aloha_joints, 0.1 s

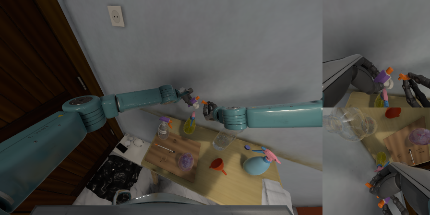R joints 98 54 -124 124 19 -57 -70, 515 -251 342, 100 -5 -8, -7 17 -98, 3, tips 15 37 124, 24 53 126, 6 56 125. L joints 74 3 -88 71 39 -39 102, 550 -166 333, 0 -69 -72, -100 0 1, 17, tips 13 -28 124, 21 -60 125, 5 -61 126. Torso joints 486. Base. Head 0 46. Camera 104 0 744, 70 0 -72, 0 -100 0
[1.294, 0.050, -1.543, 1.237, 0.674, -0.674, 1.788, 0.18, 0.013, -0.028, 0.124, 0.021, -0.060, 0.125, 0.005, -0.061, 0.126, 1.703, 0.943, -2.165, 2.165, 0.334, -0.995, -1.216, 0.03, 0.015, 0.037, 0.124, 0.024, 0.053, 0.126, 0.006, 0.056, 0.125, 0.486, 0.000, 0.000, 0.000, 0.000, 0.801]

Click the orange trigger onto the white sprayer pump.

[1.295, 0.052, -1.542, 1.240, 0.676, -0.675, 1.788, 0.02, 0.015, -0.049, 0.118, 0.020, -0.049, 0.121, 0.005, -0.052, 0.123, 1.711, 0.890, -2.149, 2.103, 0.360, -1.030, -1.316, 0.00, 0.016, 0.047, 0.120, 0.023, 0.048, 0.124, 0.006, 0.051, 0.123, 0.485, 0.000, 0.000, 0.000, -0.001, 0.801]
